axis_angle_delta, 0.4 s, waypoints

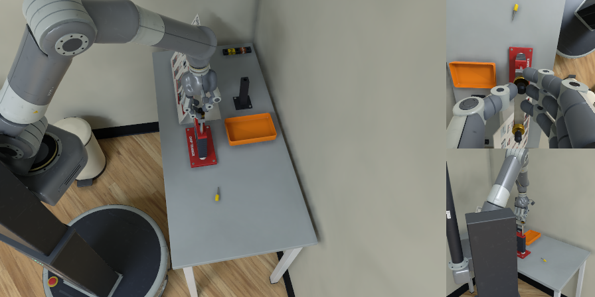R 465 -319 1075, 0 0 -100, -55 83 0, 11, tips 0 -17 176, 30 11 177, 0 18 179, -30 11 177. Base. Camera -208 -671 1981, 51 20 -84, 40 -92 3

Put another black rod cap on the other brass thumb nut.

position: 0.0 0.0 0.0; gripper: 1.9; thumb: 0.0 -0.4 0.0; index: 0.0 0.5 0.0; middle: 0.0 0.5 0.0; ring: 0.0 0.5 0.0
base: 0.0 0.0 0.0
